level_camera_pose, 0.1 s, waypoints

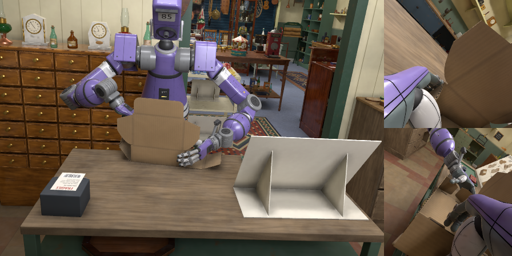R -217 536 1388, 2 100 0, 99 -2 -12, 56, tips 15 11 124, 24 82 126, 6 81 125, -10 41 67. L -10 568 1333, -100 10 1, 0 -18 98, 96, tips 20 26 115, 20 -108 123, 4 -113 125, -14 -118 117. Base. Camera 630, 2 33 94, 100 -7 0
R446634597502600500599498488056t500500500i500500500m500500500r500500500 L498642583400510501500482598096t500500500i500500500m500500500r500500500 B500500500

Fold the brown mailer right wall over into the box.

R456628596520598498597480488041t500508500i500499500m500499500 L497642584400509502500483599095t496500501i500502501r500499500
